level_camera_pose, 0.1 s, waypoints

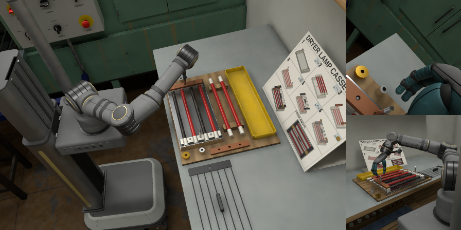R -75 894 931, 0 100 0, -18 0 98, 32, tips 13 17 105, 20 62 105, 6 62 105. Base. Camera 1009, -11 78 62, 99 13 0
R481724483500600500482500598032t500500500i500500500m500500500 B500500500

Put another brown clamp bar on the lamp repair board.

R481726483500600500482500598032t499500500i500500501 B501500500
